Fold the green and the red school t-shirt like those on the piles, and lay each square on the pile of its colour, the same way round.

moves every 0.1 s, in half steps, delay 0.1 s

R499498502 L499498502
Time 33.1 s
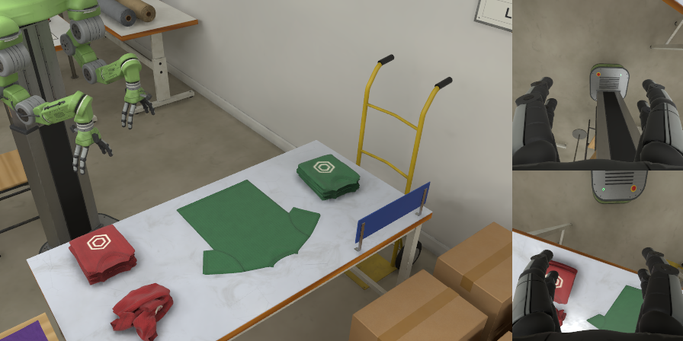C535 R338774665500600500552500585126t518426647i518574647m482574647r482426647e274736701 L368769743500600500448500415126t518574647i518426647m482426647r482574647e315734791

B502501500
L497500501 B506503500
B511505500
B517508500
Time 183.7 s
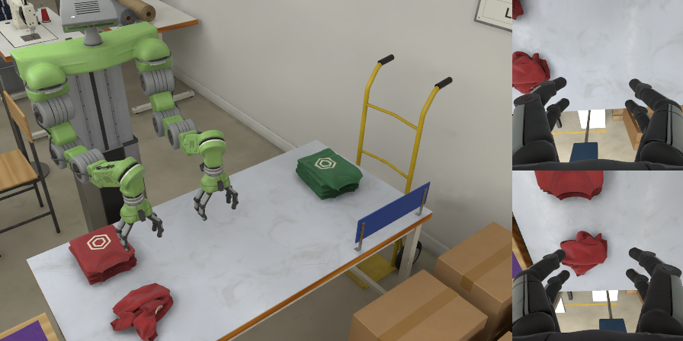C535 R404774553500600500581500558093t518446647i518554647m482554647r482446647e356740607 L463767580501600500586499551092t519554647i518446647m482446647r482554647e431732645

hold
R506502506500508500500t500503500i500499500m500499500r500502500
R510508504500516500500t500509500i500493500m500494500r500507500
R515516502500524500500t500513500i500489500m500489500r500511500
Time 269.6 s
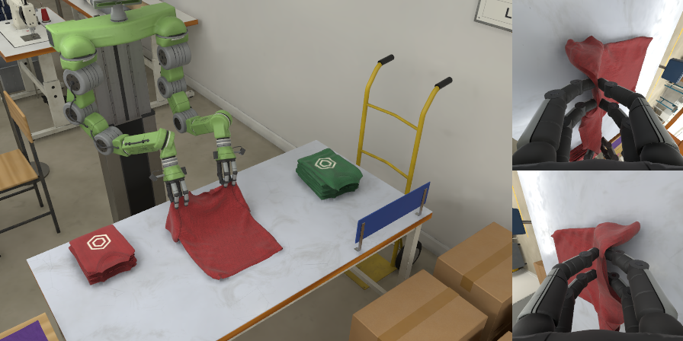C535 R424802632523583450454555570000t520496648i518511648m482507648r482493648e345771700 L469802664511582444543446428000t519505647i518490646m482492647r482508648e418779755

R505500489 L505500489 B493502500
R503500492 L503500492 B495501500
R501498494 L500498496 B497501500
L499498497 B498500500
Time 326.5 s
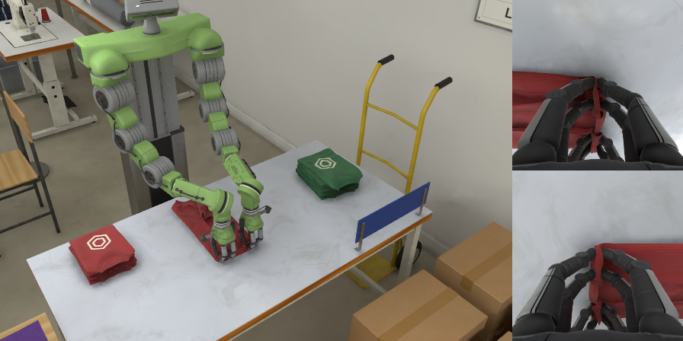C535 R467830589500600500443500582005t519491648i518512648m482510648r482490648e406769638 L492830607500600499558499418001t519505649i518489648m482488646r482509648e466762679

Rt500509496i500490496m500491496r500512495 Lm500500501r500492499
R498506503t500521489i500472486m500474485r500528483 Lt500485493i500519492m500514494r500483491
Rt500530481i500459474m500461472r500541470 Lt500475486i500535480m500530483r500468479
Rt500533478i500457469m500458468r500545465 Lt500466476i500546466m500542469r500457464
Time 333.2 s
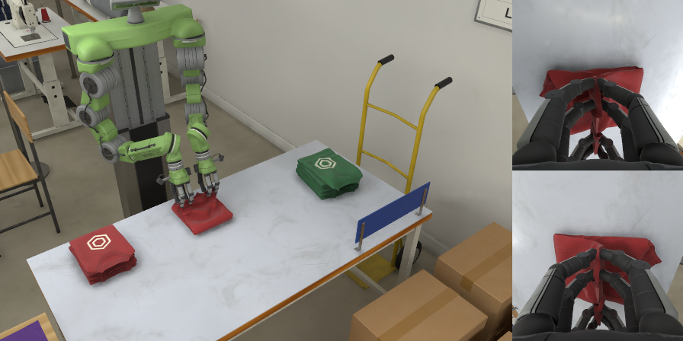C535 R424817652517596476445529578000t519494647i518510646m482508646r482492647e346781699 L449817670517596476555471422000t519504647i518489647m482491645r482507647e428772761

R485524521498500499500 L485522521
R490516515 L489516517
R495508508 L495508508
hold
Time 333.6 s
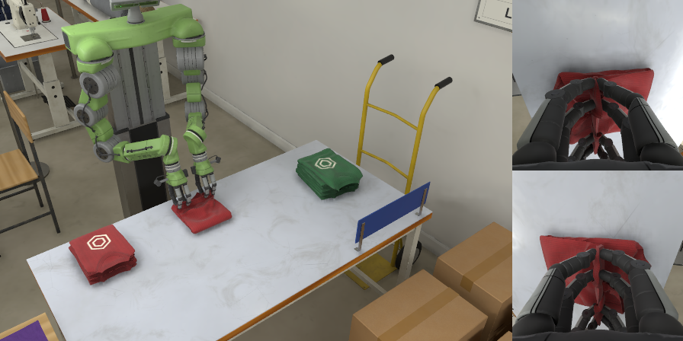C535 R422821656518595475445531578000t519494647i518510646m482508646r482492647e342781701 L447821674517595475555469422000t519504647i518489647m482491645r482507647e428773765

hold
L499500502
hold
hold
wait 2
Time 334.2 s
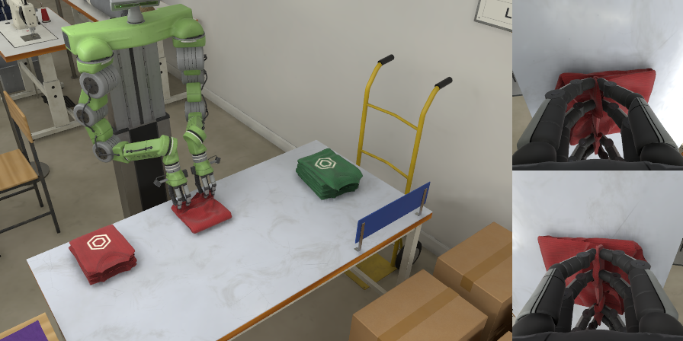C535 R422821656518595475445531578000t519494647i518510646m482508646r482492647e342781701 L446821674517595475555469422000t519504647i518489647m482491645r482507647e428773765

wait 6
R499502502 L499502502
R498504503498500499500 L498504503
R497506505 L497506505
R496508507 L496508507499500497500
R496508507 L496508507
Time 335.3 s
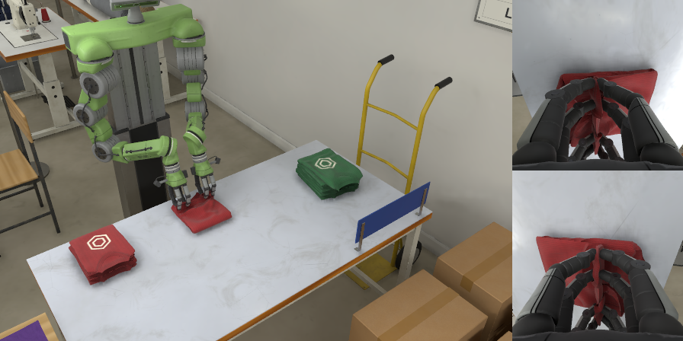C535 R421823656518595475445531578000t519494647i518510646m482508646r482492647e341781701 L446823674518595475555469422000t519504647i518489647m482491645r482507647e428773766

R497506505 L497506505
R498502503499500502500
hold
hold
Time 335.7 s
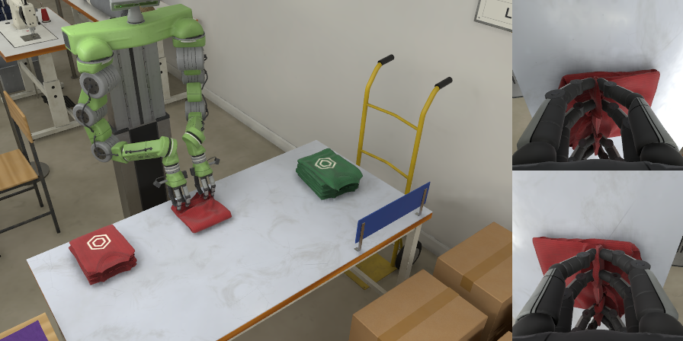C535 R421824657518595474445531577000t519494647i518510646m482508646r482492647e340782702 L446824675519595475555469422000t519504647i518489647m482491645r482507647e428773767

hold
hold
hold
L500498500
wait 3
R496500502t500529480i500461473m500462473r500541469 L498500503t500470479i500543470m500536475r500461470
R494500506501502498500t500513491i500478488m500480488r500522486 L494502506499500502500t500487490i500525486m500520489r500479486
R495500508t500490498i500504499m500506499r500495497 L493502507t500511498i500498497m500495499r500507497
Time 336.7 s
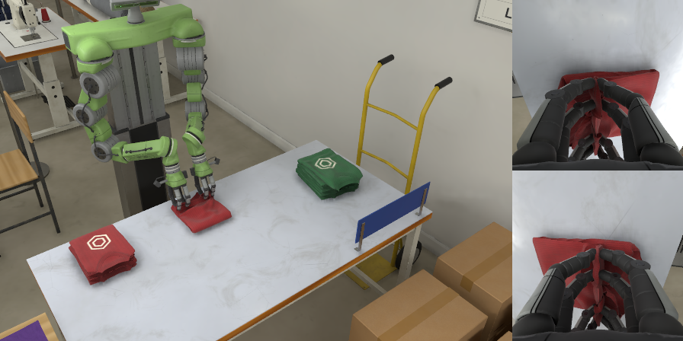C535 R420824657518595474445531578000t519494647i518510646m482508646r482492647e339781702 L446824675518595475555469422000t519504647i518489647m482491645r482507647e428773767

R496500507t500481500i500516501m500518501r500482499 L495500508t500521500i500485500m500483502r500519500
R494500506t500480501i500520502m500521502r500480500 L495500508t500522500i500481500m500480502r500520500
R494500506t500487501r500483501 L496500507t500515500i500484501m500484502
R495502508t500496500i500506500m500506500r500494500 L496502507t500504500i500494501m500494501r500506501
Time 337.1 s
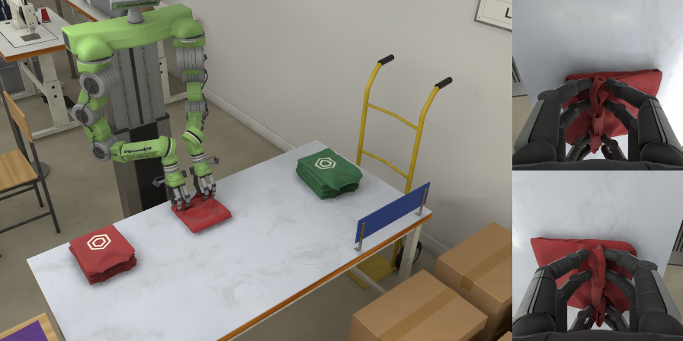C535 R419824659518595475446531578033t519474647i518523646m482524647r482476646e338781702 L445824677518595474555469423033t519525647i518477646m482476646r482524646e428773769

R495502508t500501500i500501500m500501500 L495502508m500500501r500501500
R495500508m500498500r500501500 L492500509m500502500r500499500
R494500510 L491500511t500499500i500501500
R493500512 L493500512502500501500
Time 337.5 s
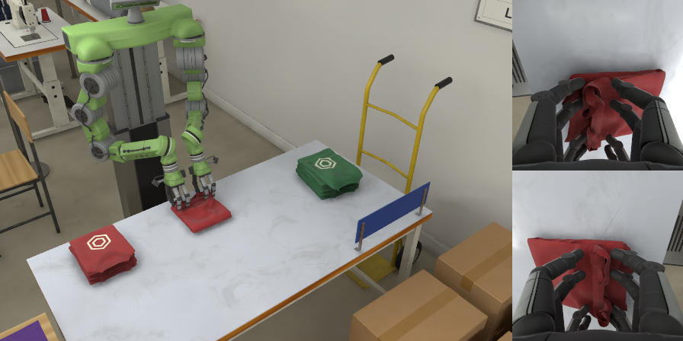C535 R418824660518595475446531578037t519474647i518527646m482527647r482473646e336781703 L443824678518595474555469422037t519527647i518473647m482473647r482527647e428773771

R490502513502498501500 L493502512
R490500513 L491500511502500501500
R492500514502500501500 L489500514503500502500
R492500514503500502500 L490498515
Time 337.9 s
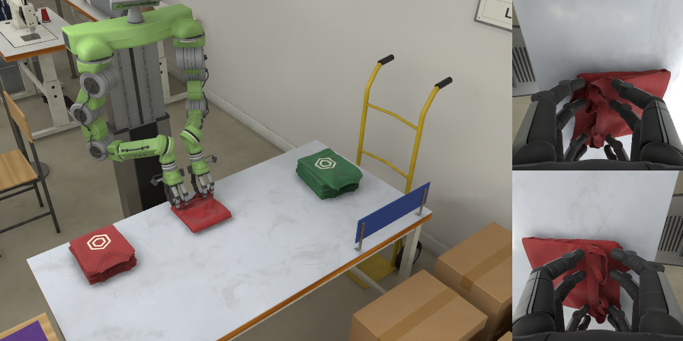C535 R416824663518595475445530578037t519474647i518526646m482526647r482473646e334781703 L442825681517595476555470422037t519526647i518474647m482474646r482527647e429772773

R492498514505500503500 L492498514503500502500
R492494514507500504500 L491496511505500503500
R492490514507500504500 L491492511508500505500
R492484509508500505500 L494484510510500506500
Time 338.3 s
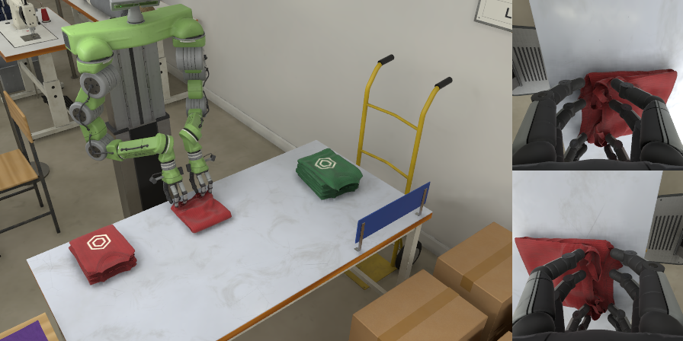C535 R415824666515597479445526579037t519474647i518526646m482526647r482473646e334780703 L440824683515597479556474421036t519526647i518474647m482474646r482527647e429771773

R493474507511500509500 L495474508511500509500
R497464505513500510500 L496462507511500509500
R499454502511500509500 L499454502512500507500
R503448495511500509500 L503448495512500507500
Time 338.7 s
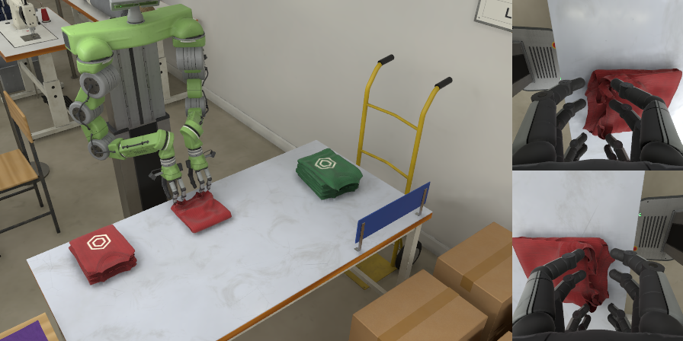C535 R413818667510599487443517581037t519474647i518526647m482526647r482473646e340778702 L439818685509599486557483420036t519526647i518474647m482474646r482527647e428769769

R506448490512500507500 L506448490512500507500
R505466492 L505466492
hold
L500498500
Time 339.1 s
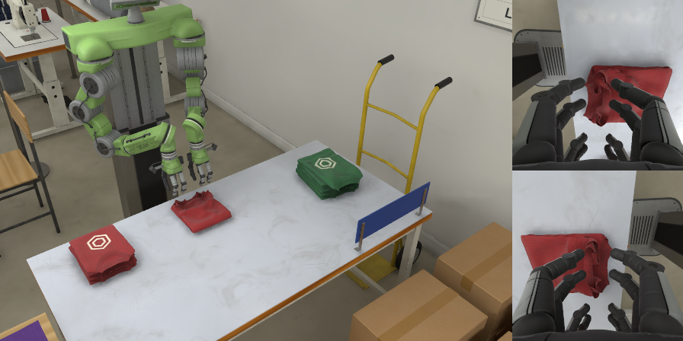C535 R414809666506600493443509581037t519474647i518526647m482526647r482473646e345775700 L439809684505600492557491419036t519526647i518474647m482474646r482527647e428766763

L499498502500500500500
hold
R501498498t500498500i500502500m500502500r500499501 L501500498t500502500i500498500m500498500r500501500
R510498487503500502500 L511498486503500502500
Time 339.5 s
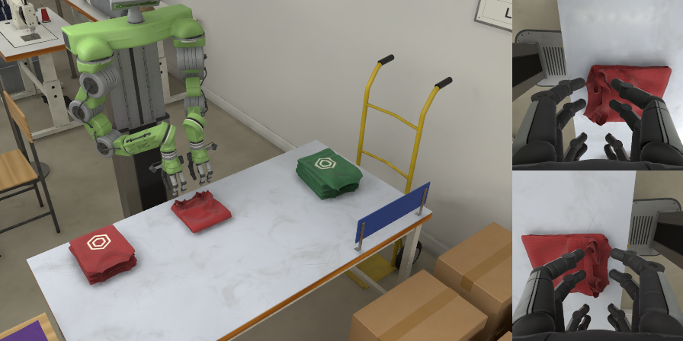C535 R414809666506600493443509581037t519474647i518526647m482526647r482473646e345775700 L439809684505600493557491419036t519526647i518474647m482474646r482527647e428766762

R521496471504500505500r500499500 L521496471505502503500
R535494451507502507500 L534494450507502504500r500501500
R545494436510502506500 L545496436510500506500
R549496429510500506500 L549496429510500506500
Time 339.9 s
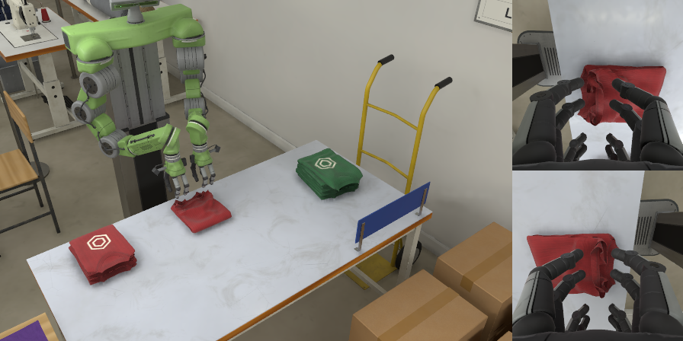C535 R420808659502600497443503582040t519472647i518528647m482528647r482472646e357772693 L445808676502600497557496418040t519528647i518472647m482472647r482528647e430764748

R550498428509500508500 L549498429510500506500
R548500431509502508500 L548500431509502508500
R547502433510502506500 L548504431509502508500
R546512434510500506500 L547512433510500506500
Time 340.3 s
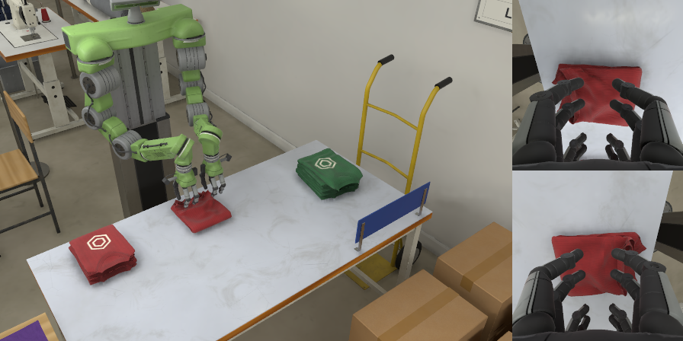C535 R430809643496600505444493582040t519472647i518528647m482528647r482472646e374766681 L455809661496600506556507418040t519528647i518472647m482472647r482528647e437759728

R543522435510500506500 L543522435510500506500
R538538443510500506500 L538538443510500506500
R531550454510500506500e548466450 L531550454510500506500e519498458
R518552476 L516552475e520498456
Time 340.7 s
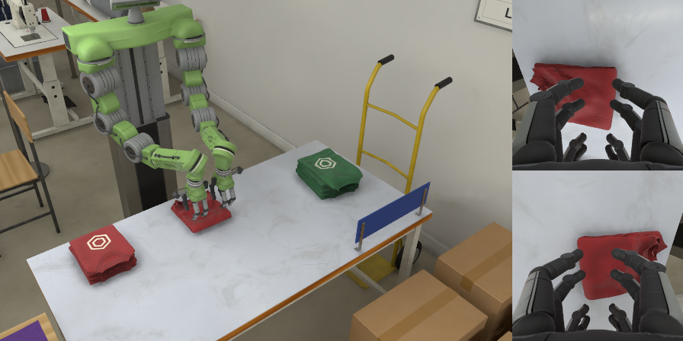C535 R439815630489598514444482581040t519472647i518528647m482528647r482472646e387760668 L464815648490598515556518419040t519528647i518472647m482472647r482528647e445756710

R505542496 L501544494501500503500e508504484
R496526507e499512502 L494526506e501512498
hold
hold
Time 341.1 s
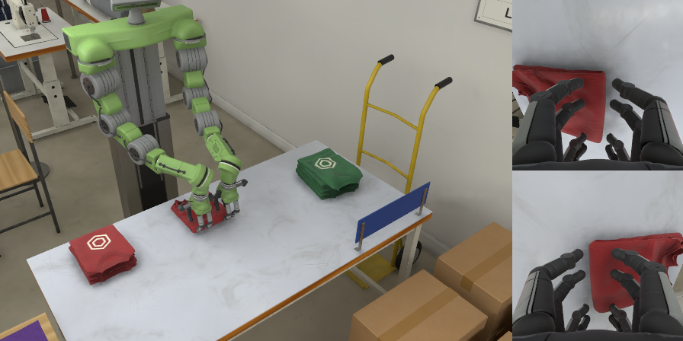C535 R440822628489598516445480581040t519472647i518528647m482528647r482472646e387760667 L466822646488598516555520419040t519528647i518472647m482472647r482528647e446756708

hold
hold
L500500500
R499502502 L499502502
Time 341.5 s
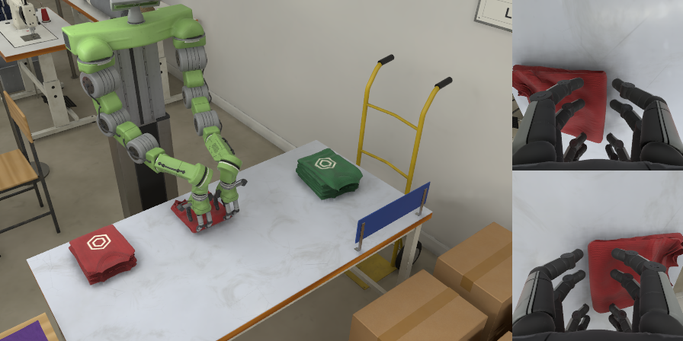C535 R441822628489598516445481581040t519472647i518528647m482528647r482472646e387761667 L466822646489598516555520419040t519528647i518472647m482472647r482528647e446756708

R498504503 L498504503
R498510503 L499510502
R499516502 L499516502
R500520500 L500520500
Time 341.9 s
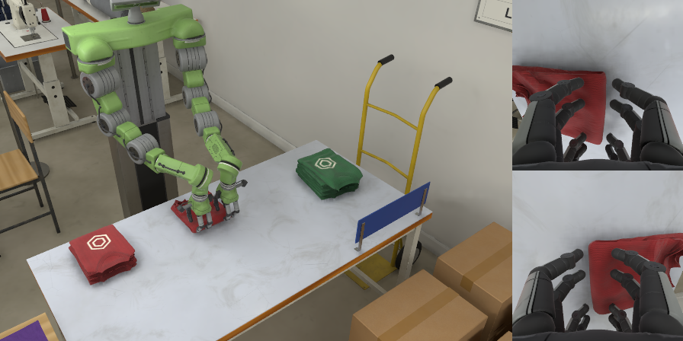C535 R440824629489598516445481581040t519472647i518528647m482528647r482472646e387762667 L466824646489598516555519419040t519528647i518472647m482472647r482528647e446757708

R500520500 L500520500499500497500
R499518502 L499518502
R499512502 L499512502
R499506502 L499506502
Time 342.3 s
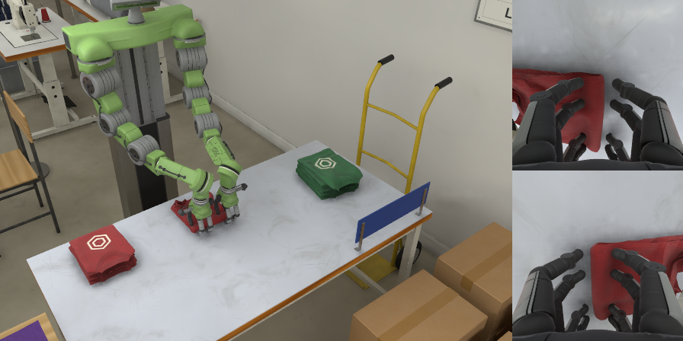C535 R441829628489598516445481581040t519472647i518528647m482528647r482472646e387763667 L466829645490598516556519419040t519528647i518472647m482472647r482528647e446759708

L499502502
hold
hold
hold
R499500502
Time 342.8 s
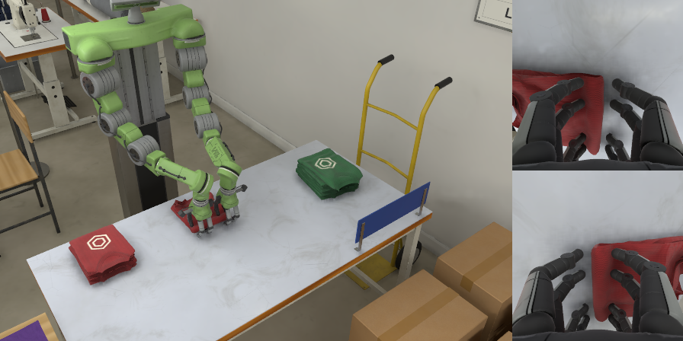C535 R441829628489598516445481581040t519472647i518528647m482528647r482472646e387763667 L466829645490598516556519419040t519528647i518472647m482472646r482528647e446759708

L500502504
R498502503
L498504503i500501499m500499500
hold
Rm500501500
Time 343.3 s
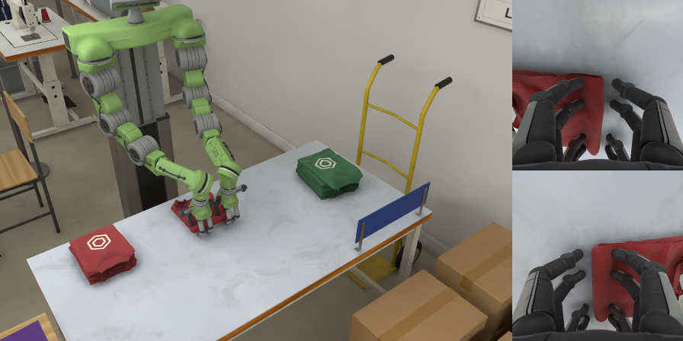C535 R441829628489598515445481581040t519472647i518528646m482528647r482472646e387763667 L466829646490598515556518419040t519528646i518472646m482472646r482528646e446759708

R499504502i500499500 L498504503
hold
hold
R496502502502500501500t500502500i500498500m500498500r500502500 L498504503502500501500t500498500i500501500m500502500r500499500
R495502504503500502500t500505500i500495500m500495500r500504500 L497506505505500503500t500496500i500504500m500505500r500496500
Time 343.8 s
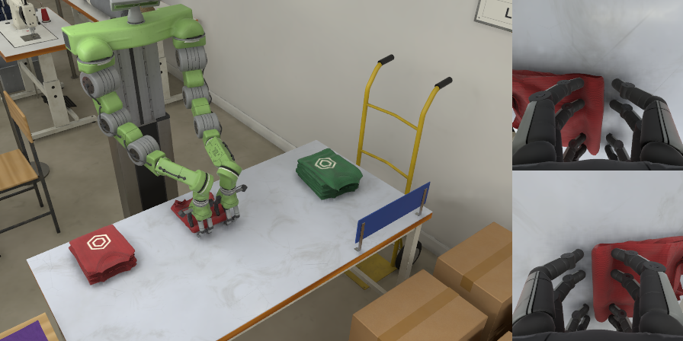C535 R441829628489598515445481581039t519473646i518528646m482528647r482472646e387763667 L466829646490598515556518419039t519528646i518472646m482472646r482528646e446759708

R495504504507500504500 L496506507507500504500
R497502505508500505500t500504500i500495500m500495500r500504500 L495504508508500505500t500496500m500505500r500496500
R496502507508500505500t500504500i500495500m500495500r500504500 L495504508507500507500t500496500i500504500m500505500r500496500
R494502506508500505500t500504500i500495500m500495500r500504500 L496504507507500507500m500505500r500496500
